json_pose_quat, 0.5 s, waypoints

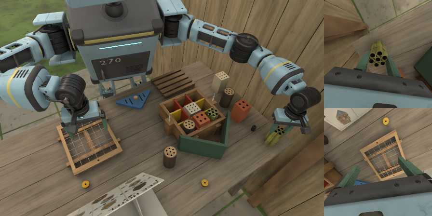R 437 -182 1000, 0 0 -100, 0 -100 0, 110. L 587 575 897, -1 0 -100, -40 -92 0, 45. Base. Camera 916 -66 1651, -60 20 -77, 29 96 2
{"right": {"position": [0.437, -0.182, 1.000], "rotation": [0.000, 1.000, 0.000, -0.002], "gripper": 0.110}, "left": {"position": [0.587, 0.575, 0.897], "rotation": [0.000, -0.979, 0.202, 0.003], "gripper": 0.045}, "base": [0.000, 0.000, 0.000]}

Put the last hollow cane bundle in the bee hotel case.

{"right": {"position": [0.437, -0.183, 1.000]}, "left": {"position": [0.554, 0.429, 1.014], "rotation": [0.003, -0.932, 0.362, 0.000], "gripper": 0.037}}
